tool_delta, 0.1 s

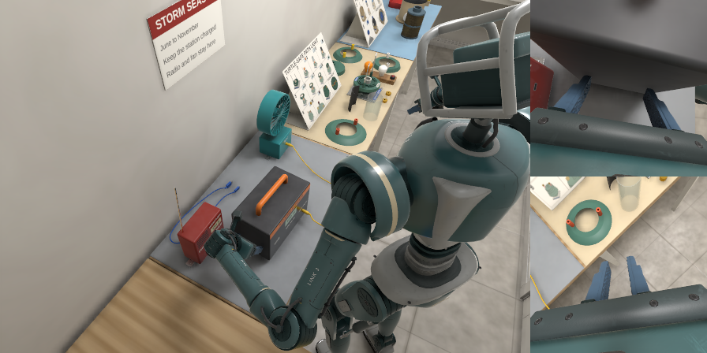R 572 817 1081, -26 82 51, 88 -1 47, 26. L -61 979 591, 34 80 50, 83 0 -56, 80. Base. Camera 1053, 0 74 67, 100 1 0

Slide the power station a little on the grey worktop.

R500503503500500500500 L514501508500506500500 B500500499
